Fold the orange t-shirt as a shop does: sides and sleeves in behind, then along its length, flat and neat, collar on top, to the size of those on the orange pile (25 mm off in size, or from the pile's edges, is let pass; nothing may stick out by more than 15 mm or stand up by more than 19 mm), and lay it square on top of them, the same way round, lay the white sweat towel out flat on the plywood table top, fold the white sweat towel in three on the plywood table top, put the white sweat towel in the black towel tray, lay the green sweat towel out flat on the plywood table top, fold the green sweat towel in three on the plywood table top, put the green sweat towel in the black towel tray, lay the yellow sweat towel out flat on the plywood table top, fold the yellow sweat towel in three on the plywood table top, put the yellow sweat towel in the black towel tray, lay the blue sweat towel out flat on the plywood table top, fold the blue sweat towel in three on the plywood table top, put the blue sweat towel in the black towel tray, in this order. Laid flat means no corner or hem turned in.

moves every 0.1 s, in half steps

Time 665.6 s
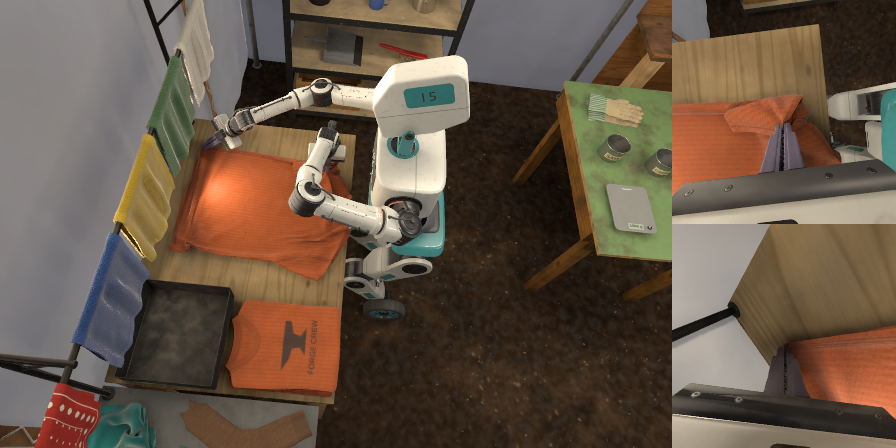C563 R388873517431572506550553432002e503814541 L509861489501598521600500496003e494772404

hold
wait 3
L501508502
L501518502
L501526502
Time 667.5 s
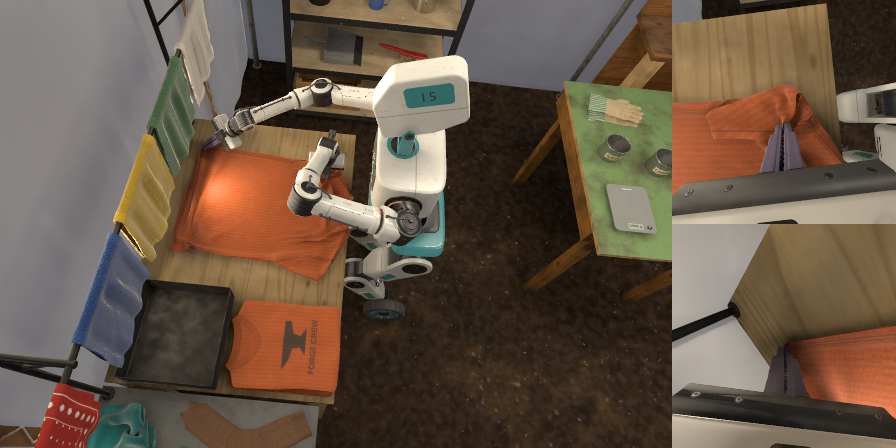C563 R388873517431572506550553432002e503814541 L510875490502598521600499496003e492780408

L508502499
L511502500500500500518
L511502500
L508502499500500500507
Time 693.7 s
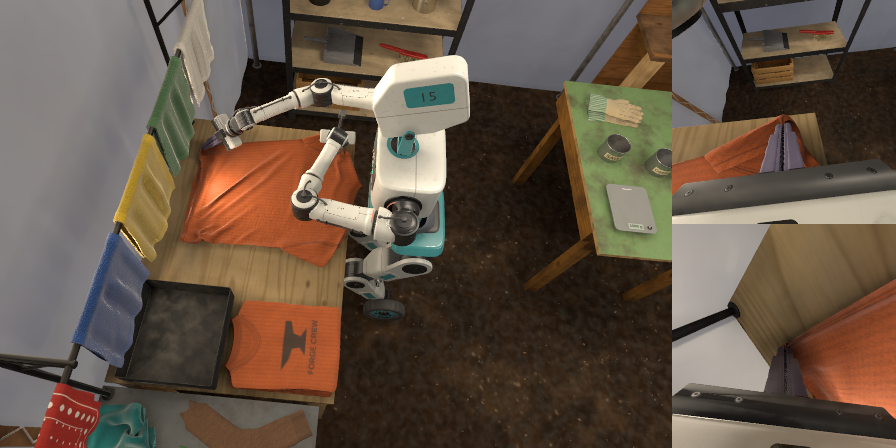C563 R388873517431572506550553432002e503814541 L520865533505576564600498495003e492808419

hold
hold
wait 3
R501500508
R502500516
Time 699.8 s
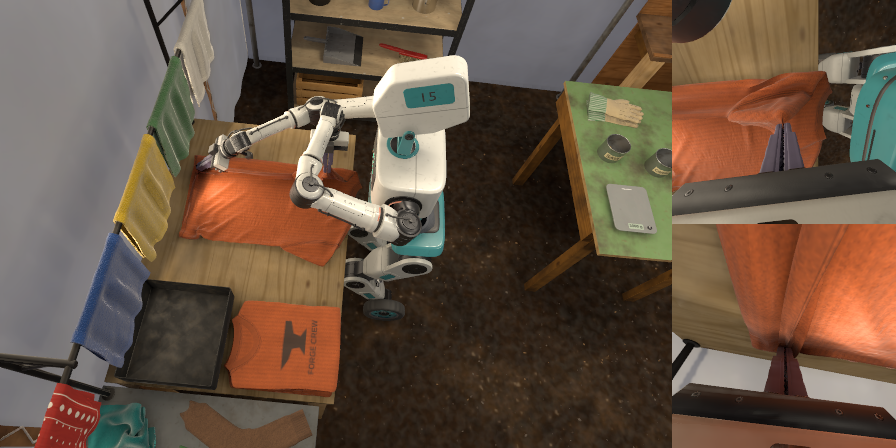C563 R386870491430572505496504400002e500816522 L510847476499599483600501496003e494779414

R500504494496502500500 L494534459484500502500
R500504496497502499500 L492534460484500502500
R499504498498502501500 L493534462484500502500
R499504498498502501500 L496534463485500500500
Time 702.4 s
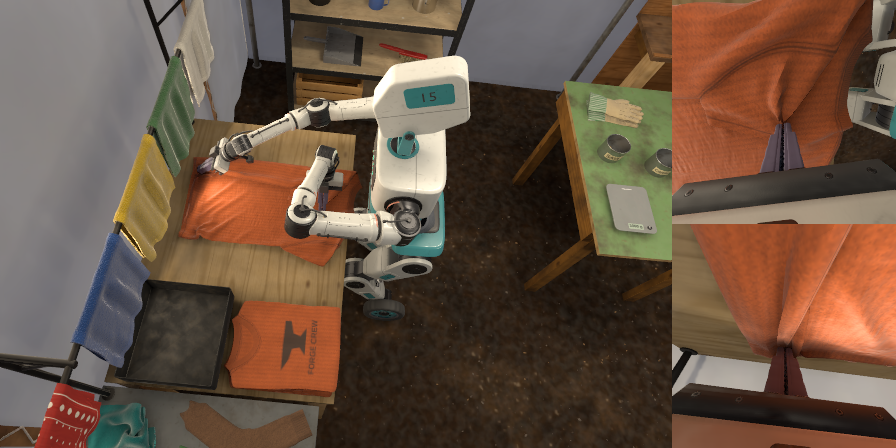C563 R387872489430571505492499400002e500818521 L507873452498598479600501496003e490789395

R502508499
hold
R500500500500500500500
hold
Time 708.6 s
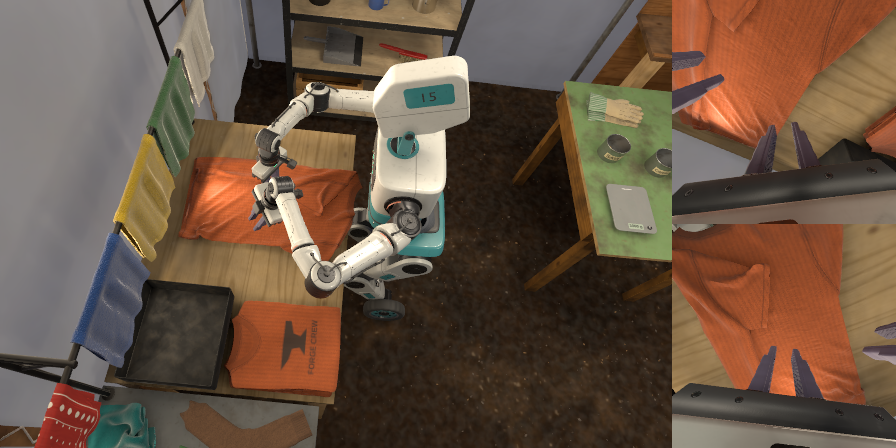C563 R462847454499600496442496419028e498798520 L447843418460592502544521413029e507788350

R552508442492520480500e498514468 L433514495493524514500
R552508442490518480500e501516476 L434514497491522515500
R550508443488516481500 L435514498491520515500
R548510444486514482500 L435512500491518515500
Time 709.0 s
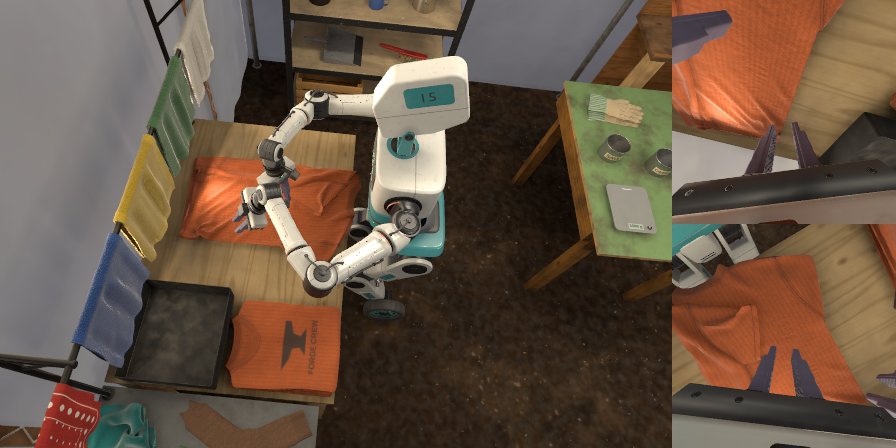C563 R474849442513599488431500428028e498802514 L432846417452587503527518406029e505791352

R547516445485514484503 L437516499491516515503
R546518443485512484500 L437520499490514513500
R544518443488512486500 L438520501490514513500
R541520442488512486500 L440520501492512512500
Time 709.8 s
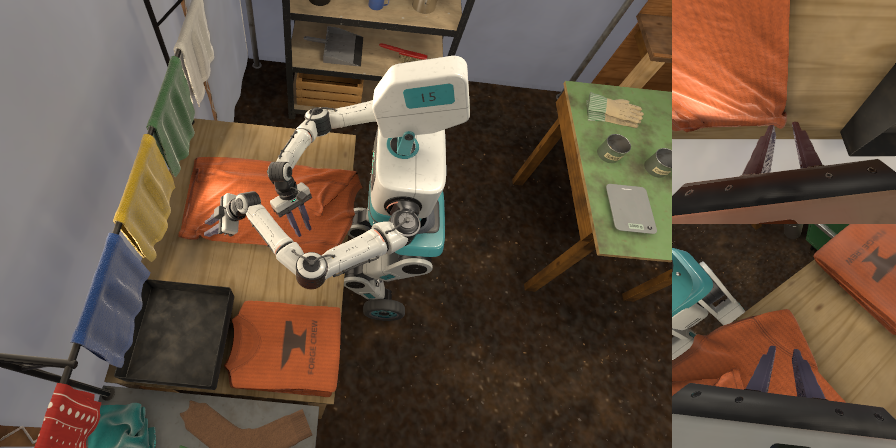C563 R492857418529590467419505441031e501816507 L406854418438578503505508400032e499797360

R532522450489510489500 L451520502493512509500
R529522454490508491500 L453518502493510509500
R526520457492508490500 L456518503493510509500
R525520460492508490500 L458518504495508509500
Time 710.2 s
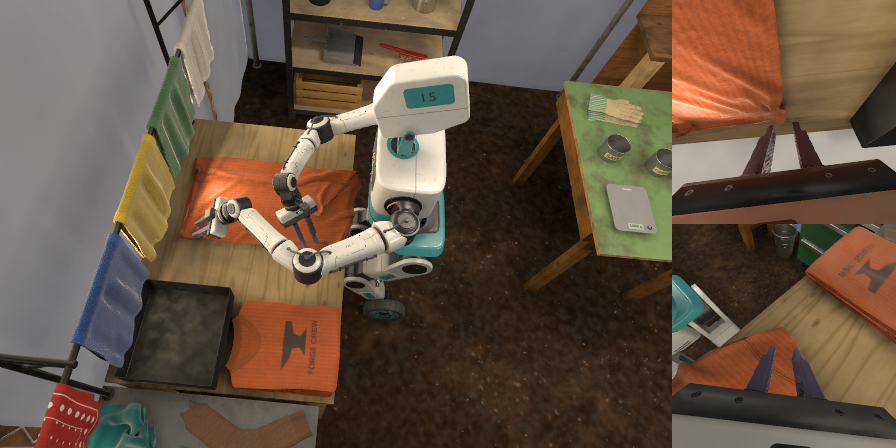C563 R498862407534585459416507446031e503822503 L396859418433574504496502400032e496800365

R522518463493508492500 L464514502497508508500
R513510480 L479508502
L494502500499502503500
hold
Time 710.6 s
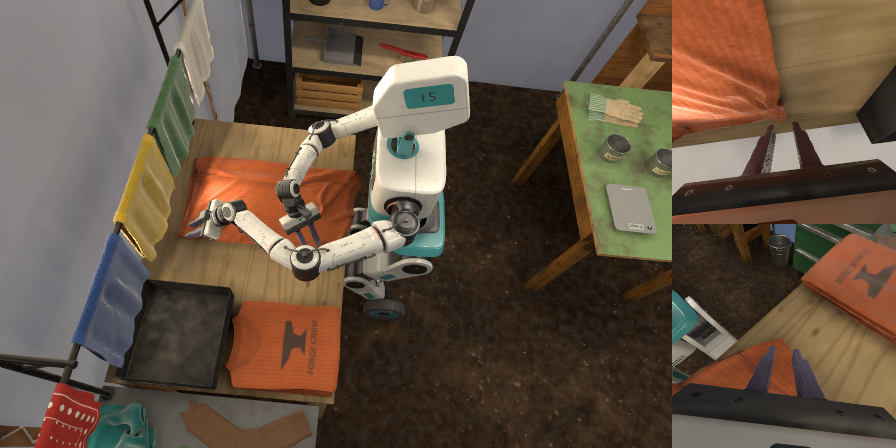C563 R502864402535582455414509449031e504825502 L391861418431572506492500400032e495802367

R500500500
L498500501
R500502496 L494504502
R501504493499500498500e500496496 L489508504500498500503
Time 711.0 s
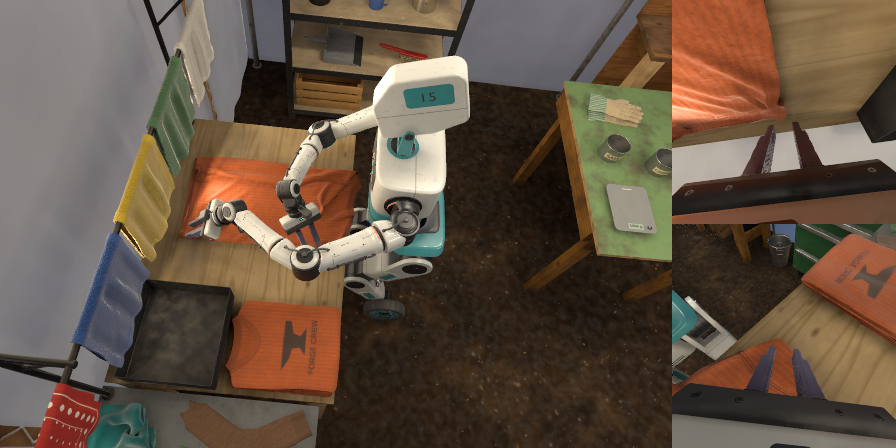C563 R502864402535582455414508449031e504825501 L390861419431572506492500400032e495802368

R503508490 L483512505500498500503
R502508488 L481516506
R502512488 L483520505
R502516488 L483520505
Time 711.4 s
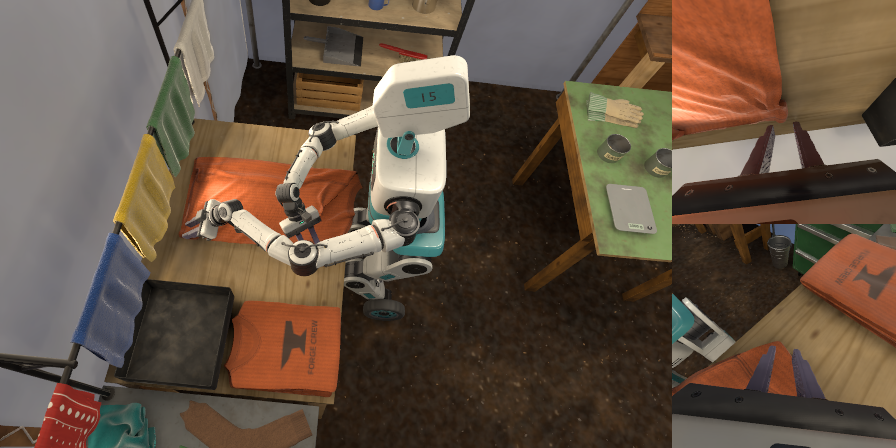C563 R502866400536582455414509449031e505825499 L387865420431572505493500400035e493804372

R504516488 L483520505500500500500
R506518487 L484522502
R504518490 L488522503
R505518491 L490520502
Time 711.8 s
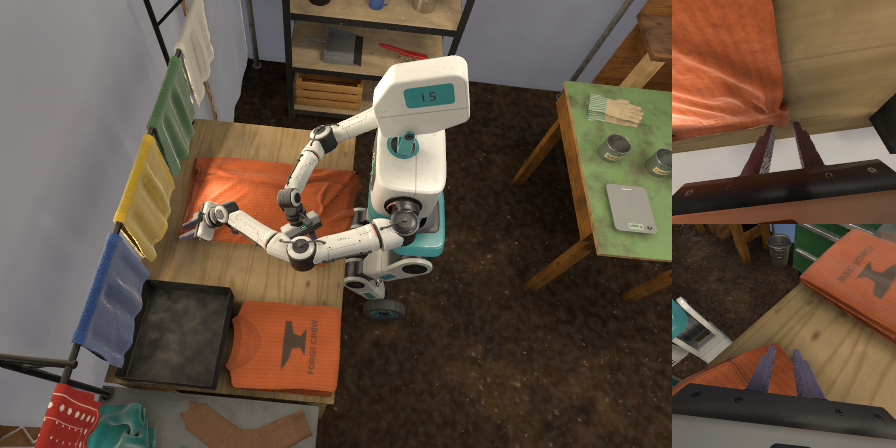C563 R503870397536582455415509449031e506827497 L383869420431572505493500400035e492807377

R503518492e502502499 L492520501
R504516494e499496503 L494518500
R501508497
hold
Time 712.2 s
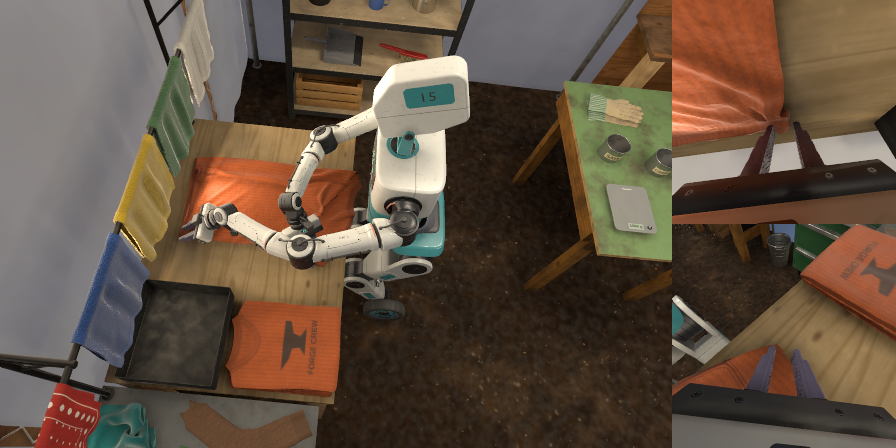C563 R504873396536582455415509449031e506827497 L382873420431572505493500400035e492809379

L500500500
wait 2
R501502497
L498502501
hold
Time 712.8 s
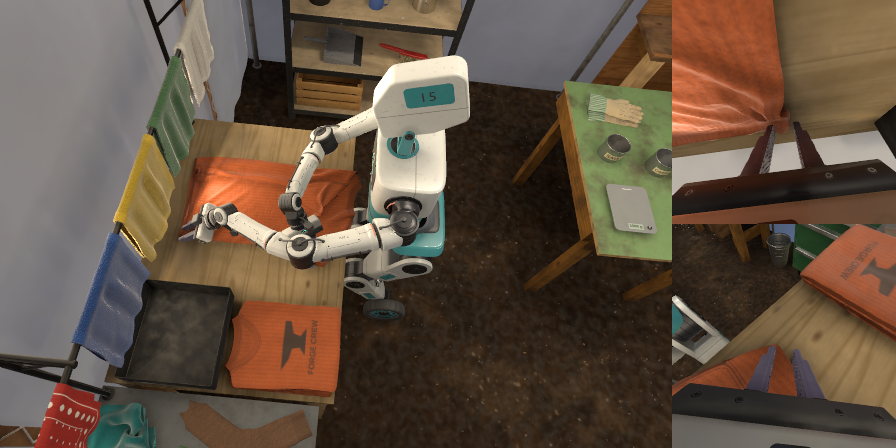C563 R504874396536582455415509449031e506827496 L382873420431572505493500400035e492809379

hold
R500502500
hold
R502502499 L497502499
hold
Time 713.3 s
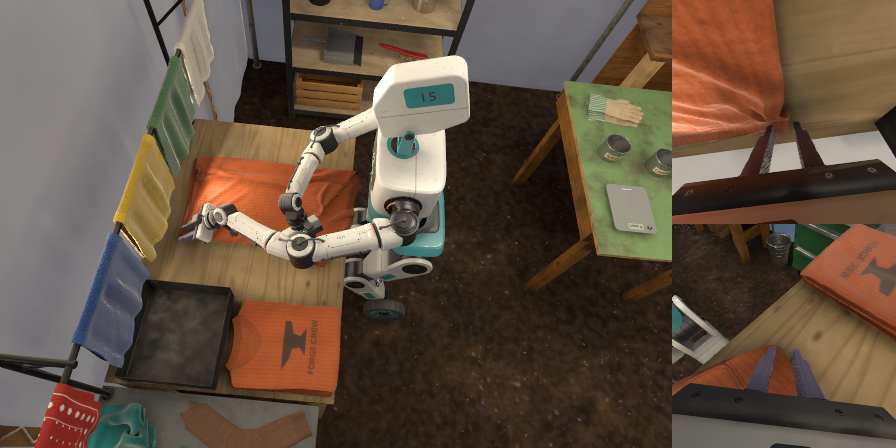C563 R504874396536582455414509449031e506827496 L381873420431572505493500400035e492809380

hold
R500502500498500501497 L501500502500500500497
R502504499 L499502503
R504504500500500500493 L500502504500500500492
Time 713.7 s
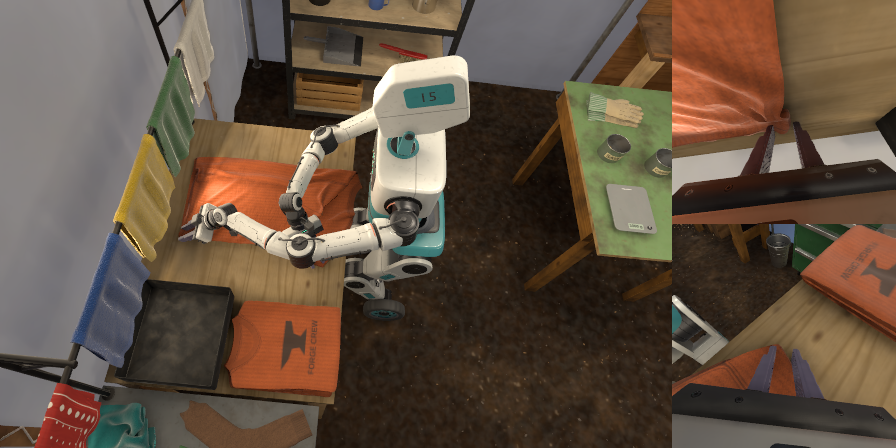C563 R504874396536581454414508449028e506827497 L381873421431572505493500400035e491809380

L500502504
R503504503500500500495 L499500503500500500495
R505504502 L499500503
R505504502502500499496 L500502504500500500496
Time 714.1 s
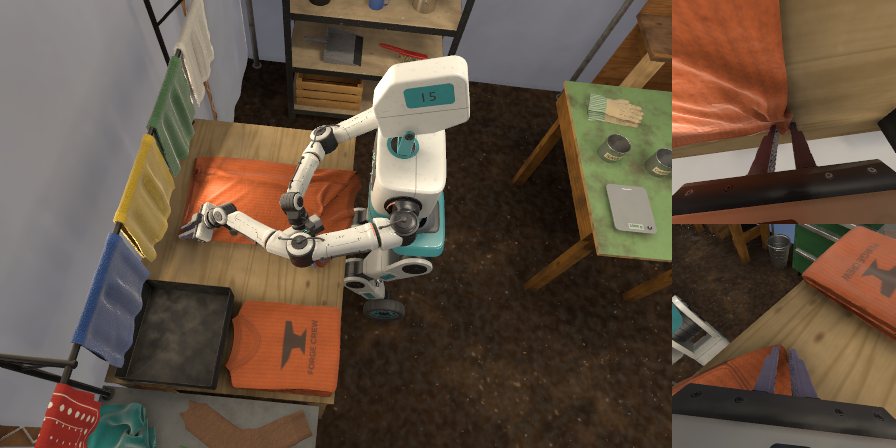C563 R505874396536581454414508449019e506828498 L381873422431572505493500400022e491809381

R506504504502500499500 L500502504
R505504502500500500496 L500502504500500500495
R505504502 L498502505
R503506503500500500497 L498504505500500500496
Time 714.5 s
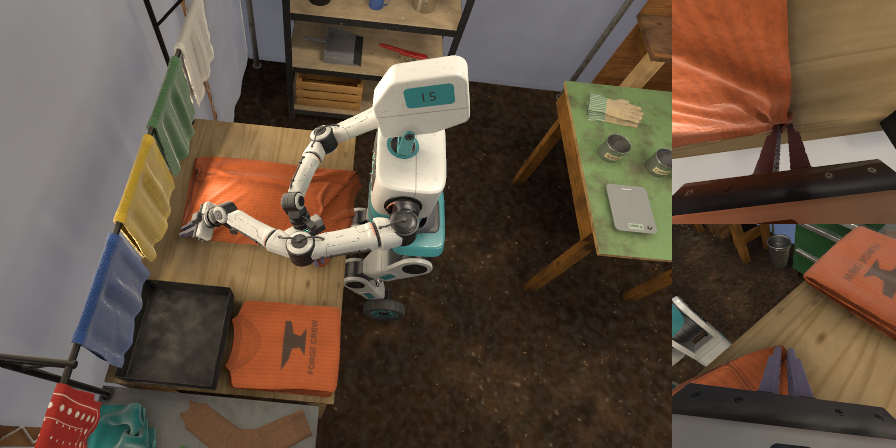C563 R506874396536581454414508449012e506828498 L381874423431572505493500400013e491810382

R506506504 L498504505
R506506504502500499497 L498504505500500500497
L500504504
R503506503
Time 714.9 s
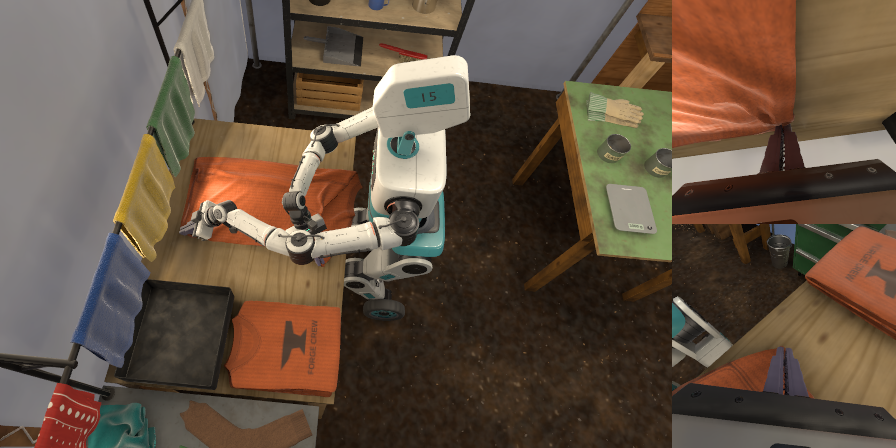C563 R507874397536581454414508449004e506828499 L380874424430572505493500400003e491810383

R506506504 L500504504
R506506504 L500506504
hold
hold
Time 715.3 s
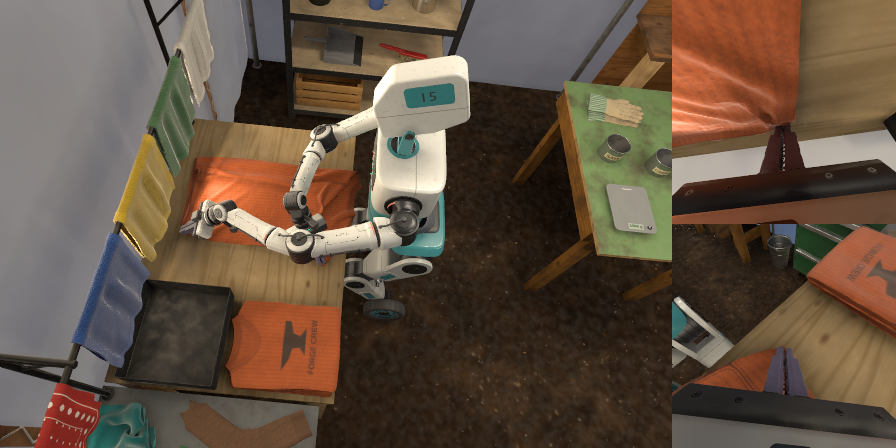C563 R508874397536581454414508449004e506829499 L380874424430571505493500400003e491810384

hold
L498506501
hold
hold
hold
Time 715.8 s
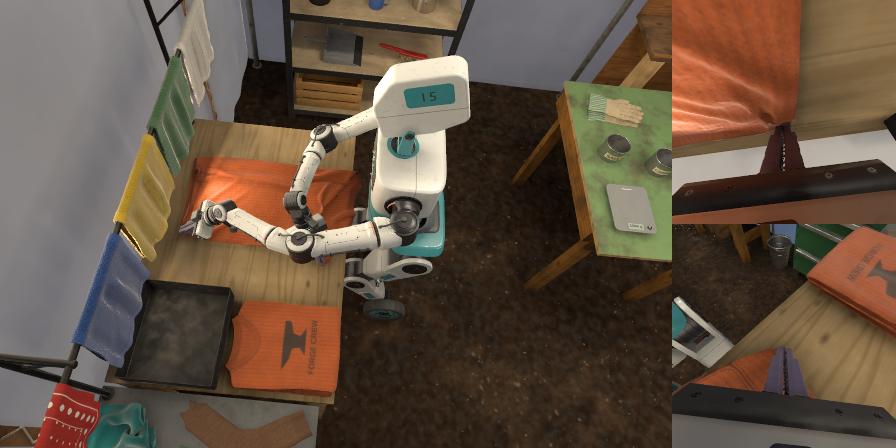C563 R508874397536581454414508449004e506829500 L380874424430571505493500400003e491810384

R500498506501496504500 L501502502
R500490511503492507500 L501498502501500497500
R499482513502488510500 L499494503
R498478512503486512500 L497488503
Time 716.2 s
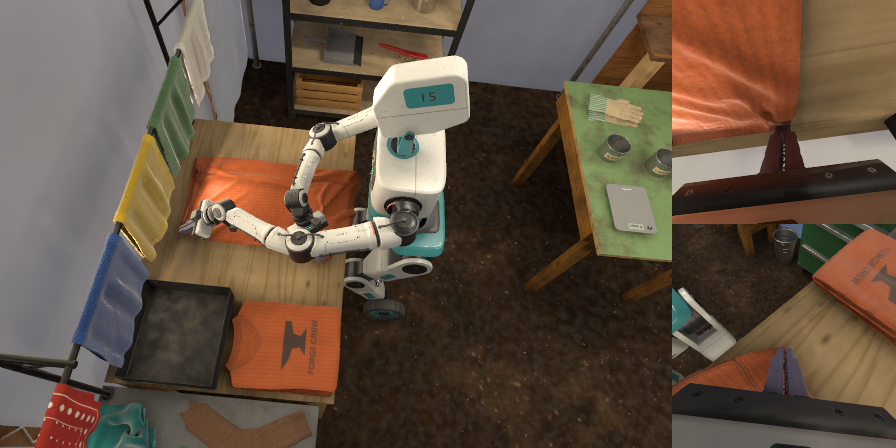C563 R507871399534584457418504444003e505827500 L380873425431572505493500400003e491810384

R496478512503488512500 L498486501
R497482510501490508500 L498490501
R498488505 L497494499
R501496502501498502500
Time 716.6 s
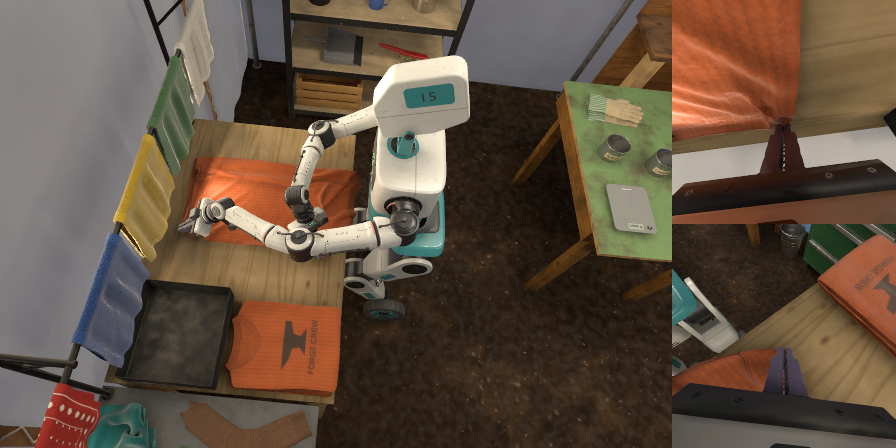C563 R507868401532586459421500439003e504823500 L380871425431572505493500400003e490809385

hold
L502500499
hold
hold
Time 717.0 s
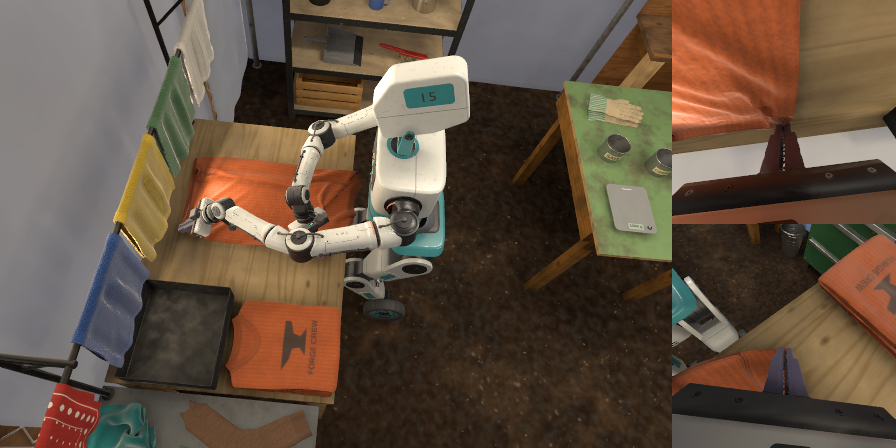C563 R507868401531586460421500439003e504823500 L380871425431572505493500400003e491809384

R500496506500496504500
R501494513497492510500
R500492517498488512500
R499490520498486512500
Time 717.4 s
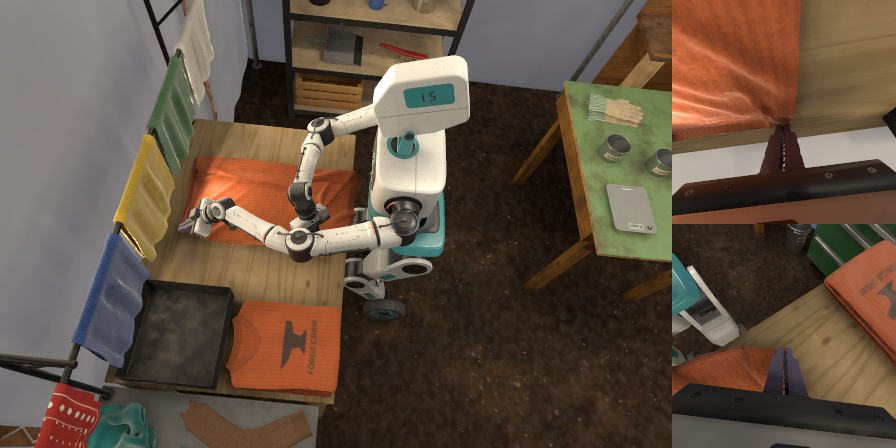C563 R507867404528588461425494434003e503822502 L380871425431572505493500400003e491809384

R502488521497486514500
R502486521497486514500 L499498503
R503484523498484516500
R502484525498484516500 L501496502
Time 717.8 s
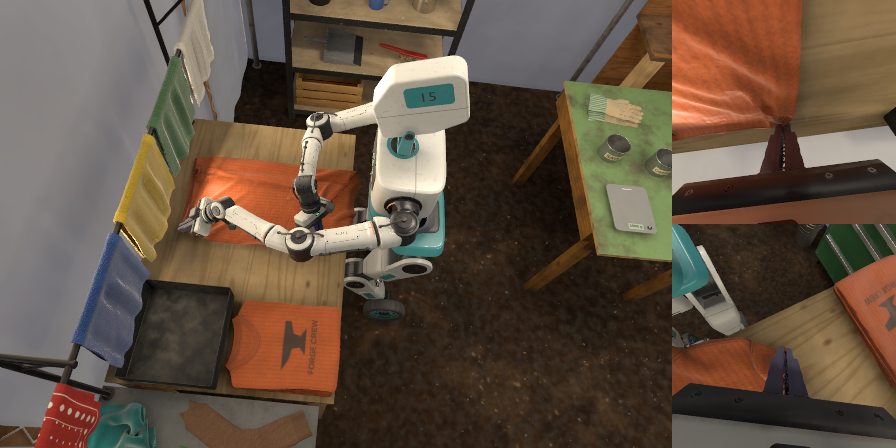C563 R507863409522590461435484426003e502820507 L380871425431572505493500400003e490808385

R502484527498484516500
R503480529499482518500 L501496502
R501476530497482519500 L500494506
R502474532496482517500 L500488511498502501500
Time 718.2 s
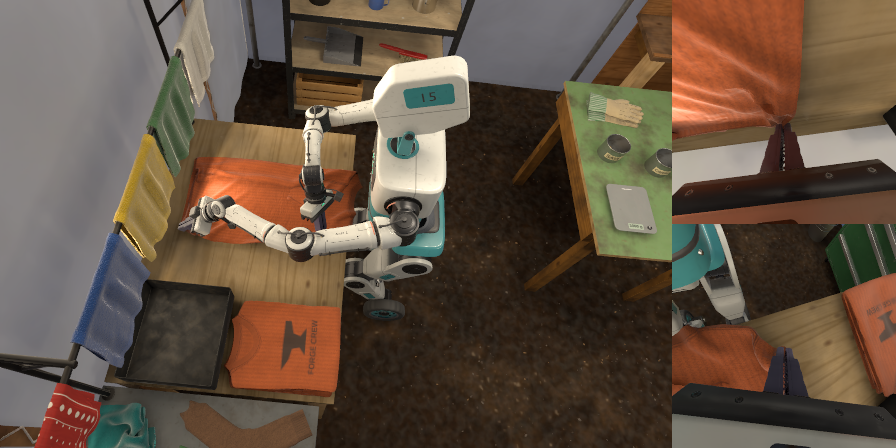C563 R508859415514591461447474419003e500818513 L380869426431572505493500400003e490808385

R503470533495482515500 L500482517
R503464533495482515500 L503476523
R503460535495482515500e495474536 L504470531
R503462535495482515500 L502468536
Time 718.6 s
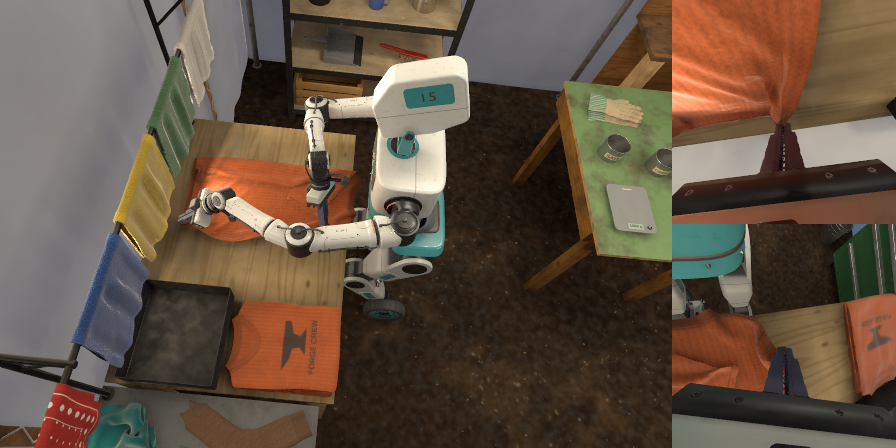C563 R508852422510591460460467415003e499814520 L380865431431572505492500400003e490805387

R502466536496482517500 L502472538
R502474538496482517500 L502478538
R504486537495484515500 L502488538
R504500537494486511500 L504500537
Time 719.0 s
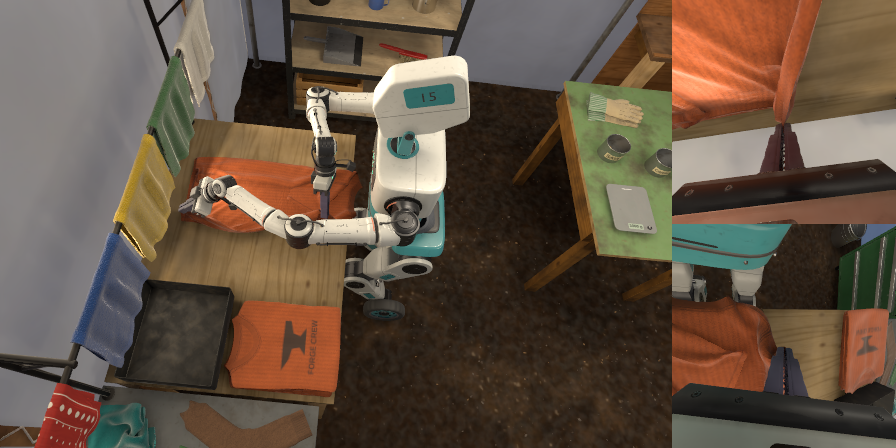C563 R509846431503590457478458412003e500811529 L381860440431572505492500400003e489803393

R503514535493488509500 L504512537
R503522535493490509500 L503520540
R504528537493490509500 L503524540
R504532537493490509500 L504526537
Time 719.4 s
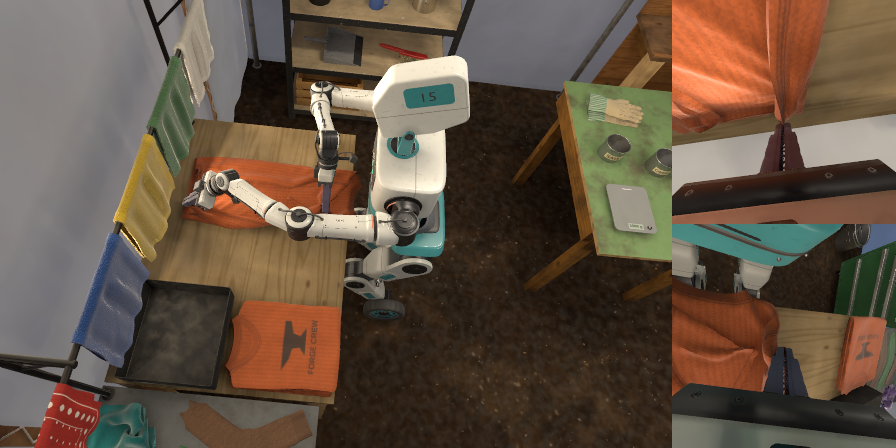C563 R510851439500587452488452413003e503816540 L382864448431572505492500400003e489805401

R503534535493490509500 L504526531
R503534533492492507500 L502522527
R504530531493492505500 L502516521
R504526531493490505500 L502512514
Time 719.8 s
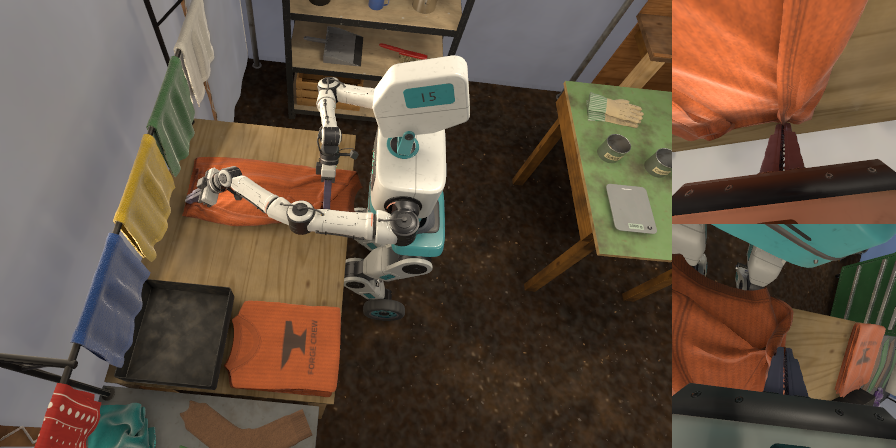C563 R511858446499585447496447416003e510823552 L382869454431572505492499400003e490808407

R501524530493490503500 L501508508
R503522529494492500500 L501506508
R502522527494492500500 L501506508
R503520525494492500500 L502506506
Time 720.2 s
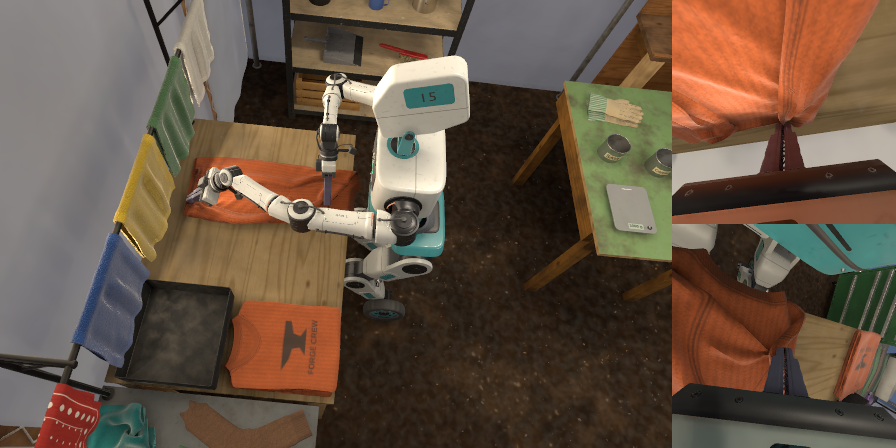C563 R511863452502582442503442419003e518827562 L383870455431572505492500400003e490809410

R503518523495492498500 L501504504
R502518521495492498500 L501502502
R501518519496492500500 L501502502
R500514517496494501500
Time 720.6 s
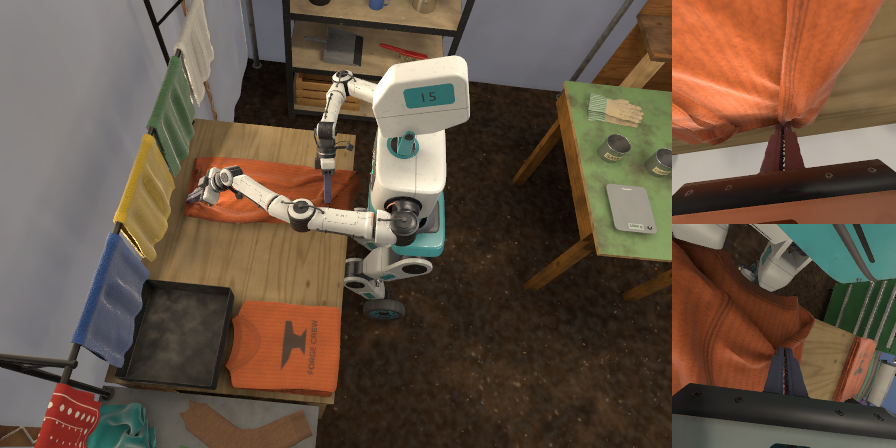C563 R512867456506579439507439421003e524829568 L383870456431572505492500400003e490809410

R500508511
hold
hold
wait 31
R504502500 L499500507501500502500
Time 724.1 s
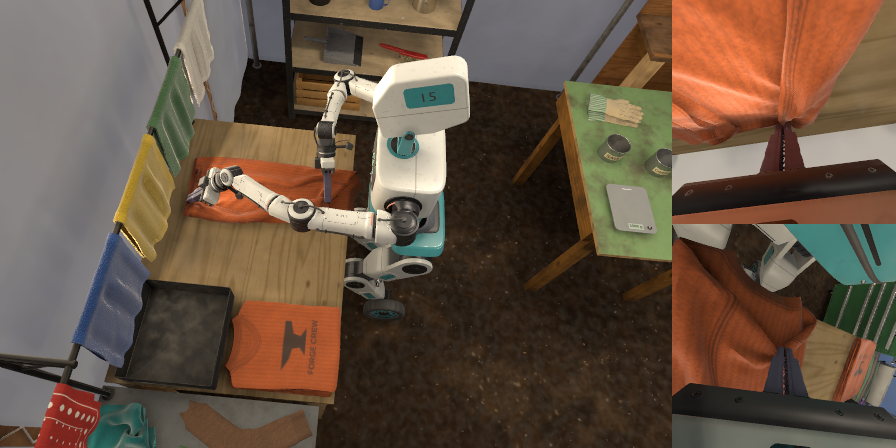C563 R512867457506579439508439421003e526829570 L383871456431572505492500400003e490809410

R507504501 L497500514501500504500
R510504503 L497500520502500506500
R512504502 L497500520501500508500
R510504503 L499500518500500506500
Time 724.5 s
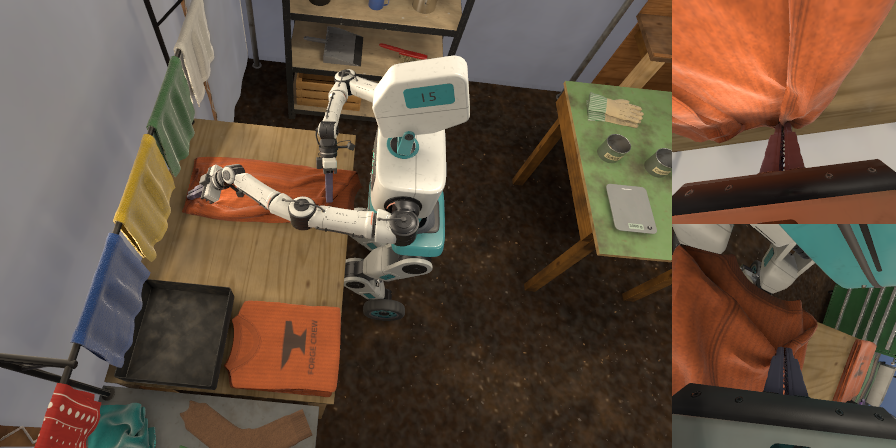C563 R514868457506579439508439421003e527830570 L382870460428569506492500400003e491810412

R507502501 L497500514500500506500
R505502502 L497500510
hold
R500500500
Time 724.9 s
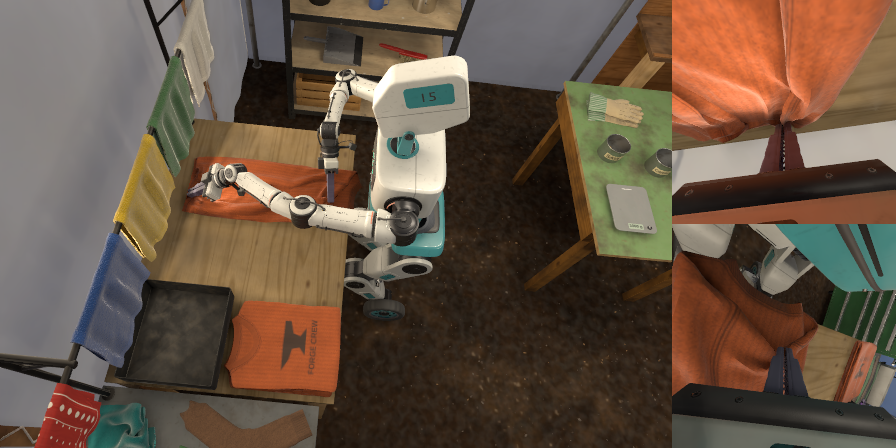C563 R515869458506579439507439421003e527830571 L382870462426567506492500400003e491811414

hold
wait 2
R498504501 L503502497499498498500
R497508503 L504506494500498496500
R495512504497498499500 L505506496500500496500
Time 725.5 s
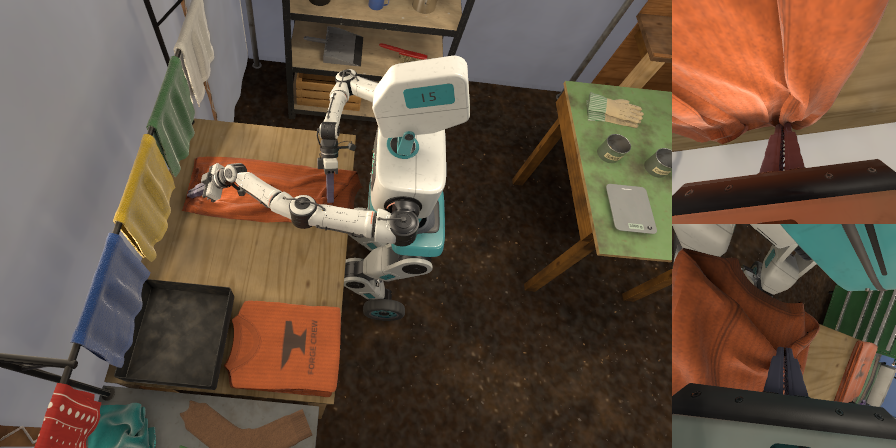C563 R514870458506579439508438422003e528830571 L382871461427568505493500400003e491811414

R495512504 L504506494499500496500
R496506501500500500500 L503504497
R500502500
hold
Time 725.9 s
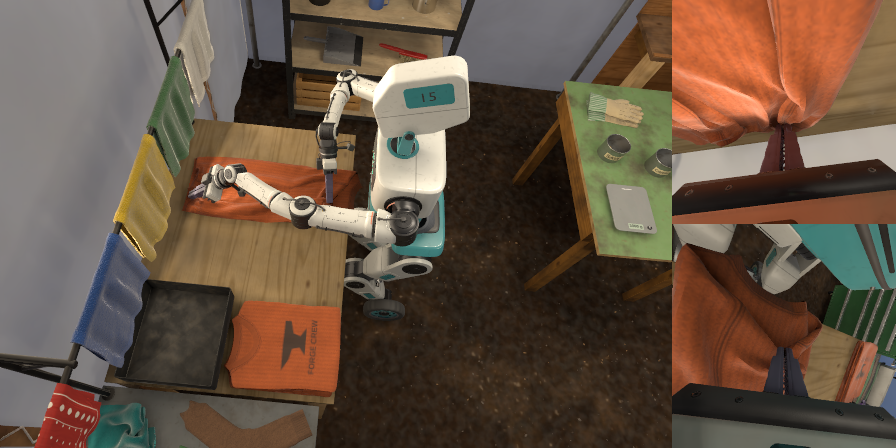C563 R514871458506579438508438422003e529831572 L383872460428569505493500400003e491811414

hold
R500500500500500500513 L500500500500500500517
hold
hold
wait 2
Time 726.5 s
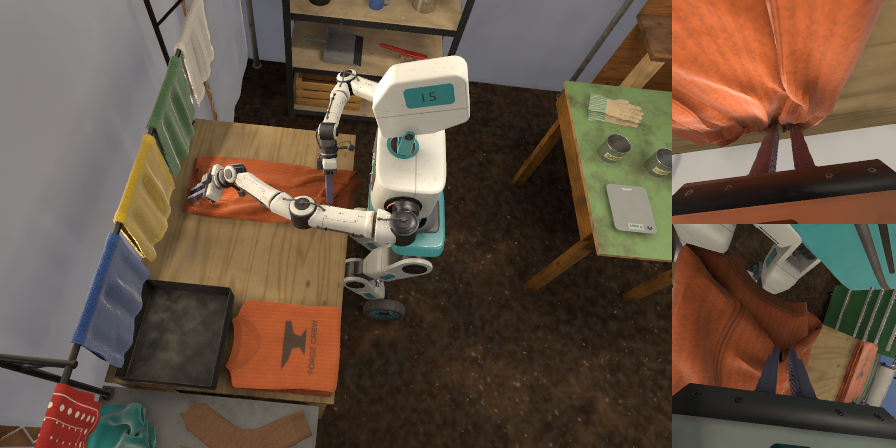C563 R514871459506579438508438422016e529831572 L383872460428569505493500400020e491811413

hold
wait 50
R500490506502500499500 L508490499
R500478515504500500504 L514480498502500499503
R498472522505500502500 L518472497502500499503
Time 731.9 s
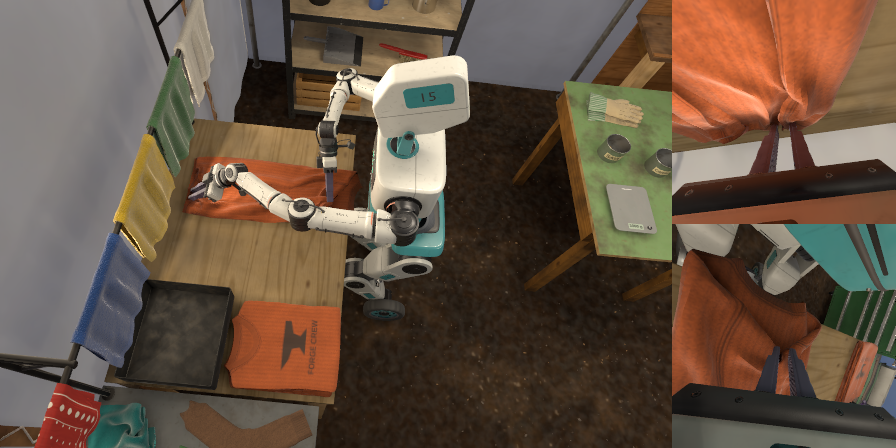C563 R514869460506579440508439421016e528829572 L385870460428569505493500400020e490809410

R498468527509502501507 L523470497499500498504
R497464529515504500500 L525468498498500494500
R495460530520504501500 L526468496499500492506
R495460530524506501500 L529468491501500491500
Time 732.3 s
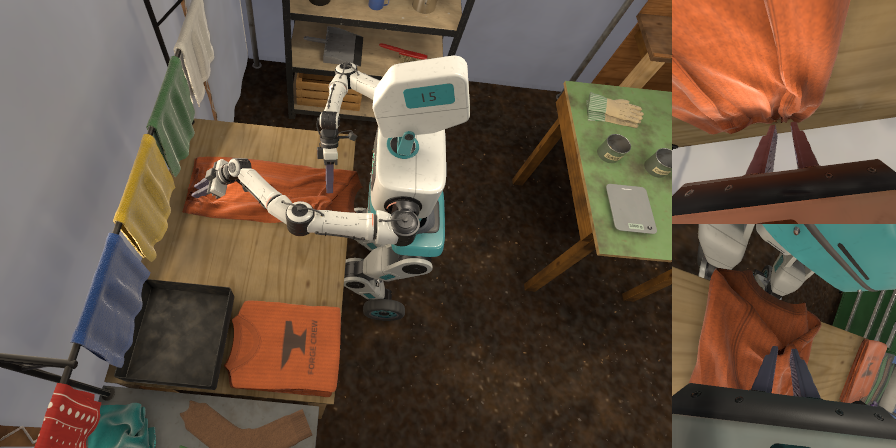C563 R513861466504585448507448415023e525822573 L390863460430572505493500400026e489803403

R492460533526506500505e463446483 L530466488501500491503
R490460534526506500500 L529468486499500492500
R489460532524506501500 L526472485499500492500
R489462530522504502500 L526476483499500492500
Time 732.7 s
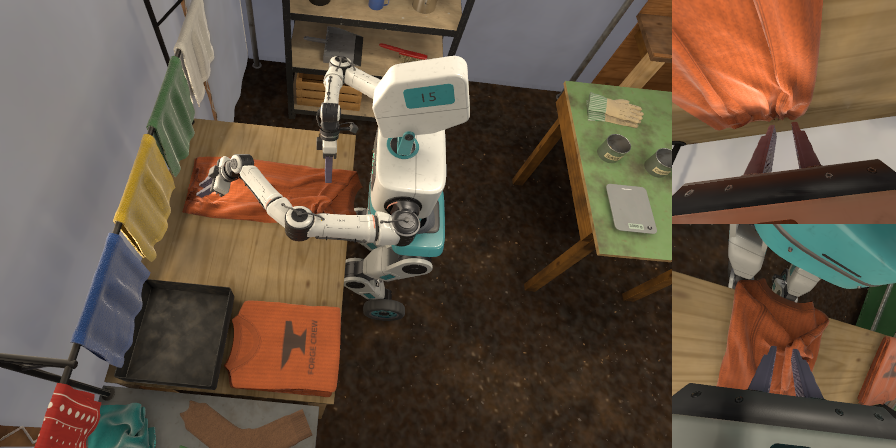C563 R511852473501594465503465407028e518811569 L396856457435576505493500400029e489798397

R488468529522504500504 L523478482499500492503
R488472524519504499500 L520482485500500494500
R491478521515504500500 L516486487500500496500
R496488512 L510494492500500496500
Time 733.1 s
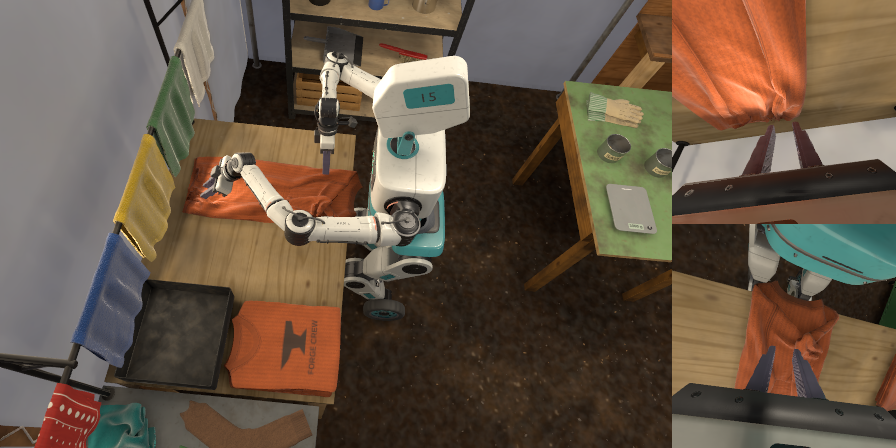C563 R509846479500598478500478402032e514804565 L401852453438578505493500400032e489795392

hold
R498500501 L501500502
hold
R499500498
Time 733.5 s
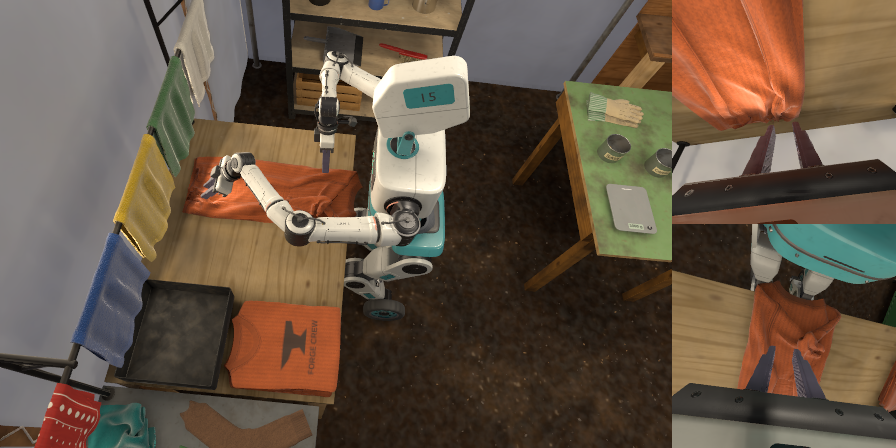C563 R508845480500598479500479402032e514803565 L401852453439579505493500400032e489794391

R500500494503494501500
R497500488504488500500
R496500484504484500500
R498502484504482500500
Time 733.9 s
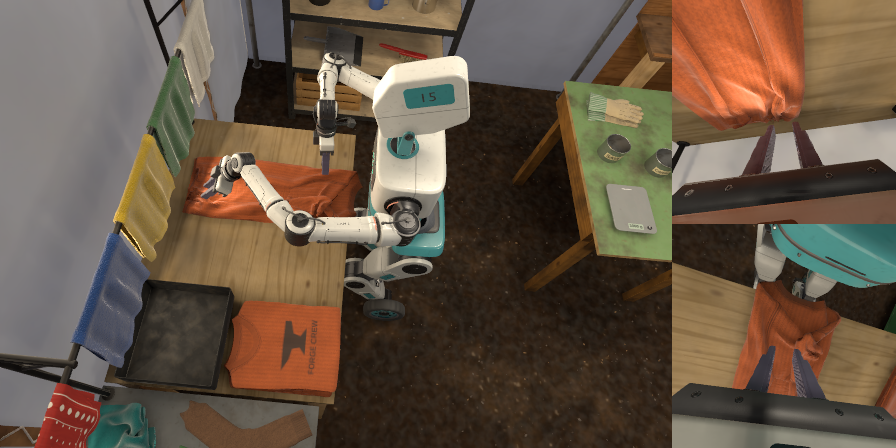C563 R508845477501598481507481402032e511803561 L401852453439579505493500400032e489794391

R498502484506482500500
R497500482506480500500
R497500482506478500500
R495502483504478500500
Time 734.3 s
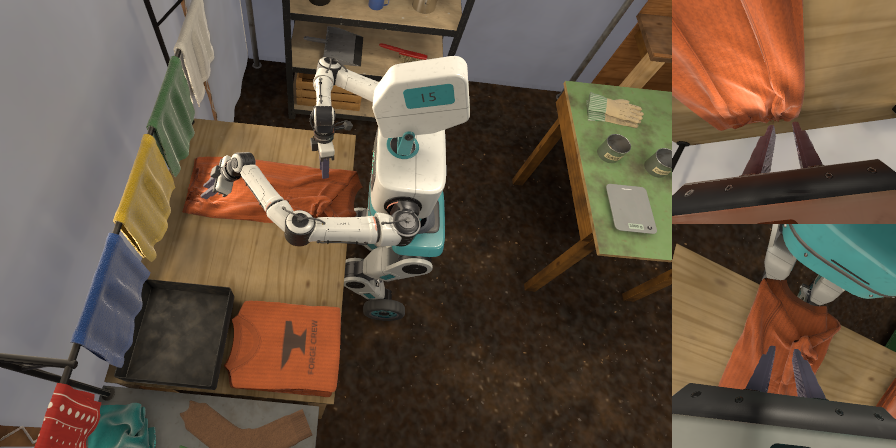C563 R507846474504599486522486403032e507802554 L401851453439579505493500400032e489794391

R495502478504478500500
R495502478506476500500e484478466 Le500498500
R495502478508474499500e486464465
R495502478506474500500e487474462
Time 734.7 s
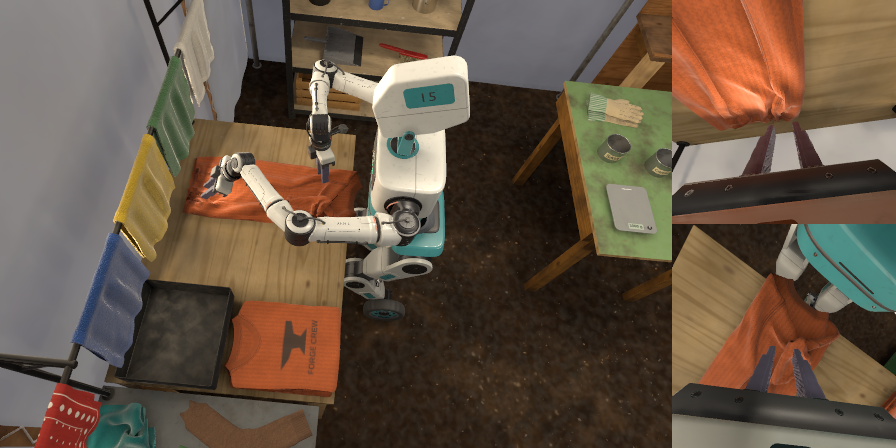C563 R506846469507599492539490408032e504797547 L401852453439579505493500400032e489794391

R497502475507474501500e485486458
R497502475507472501500e487478458
R497504475506470500500e491470461
R497504475506472500500e491478456
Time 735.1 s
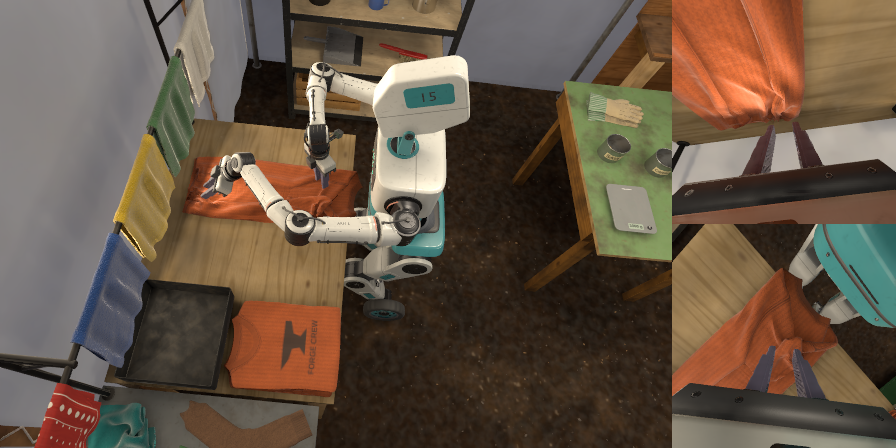C563 R506847464508600499558495418032e501793538 L401851453439579505493500400032e489794391

R496504474509472501500e490488454
R496504474509470501497e491492452
R496506474506470500500e495482457
R497506475506470500500e498474458
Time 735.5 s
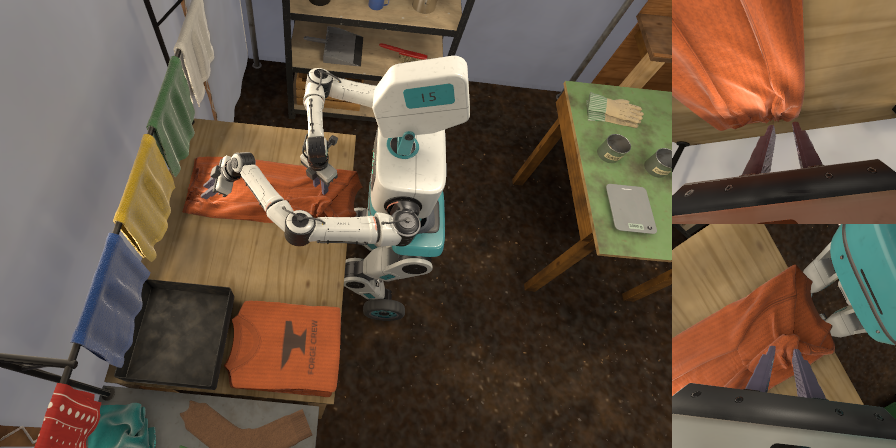C563 R505848458507599507574499433032e500790528 L401852453439579505493500400032e489794391

R498506473506470500500e498482453
R497510471506470498500
R496514469506470498500
R497516471506470498500e501492450
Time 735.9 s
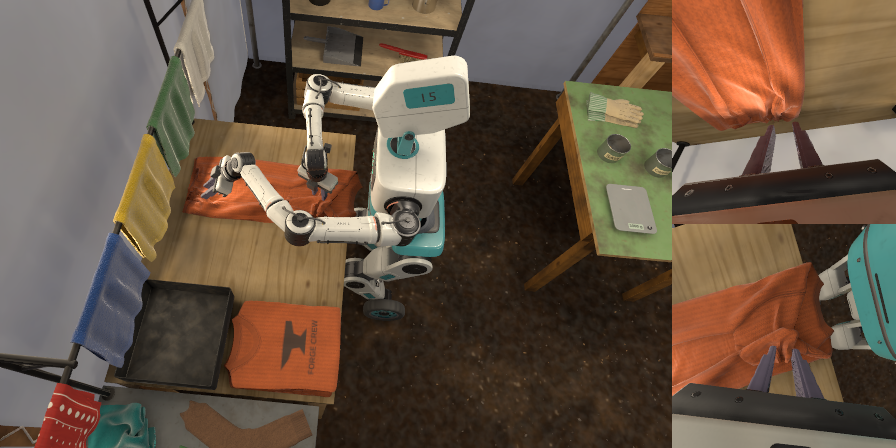C563 R504850452507599514588501452029e499788518 L401852453439579505493500400032e489794391

R499518470506470498500e505482453
R498520473506472498500e505488455
R497522475506474498500
R498522479506474498500
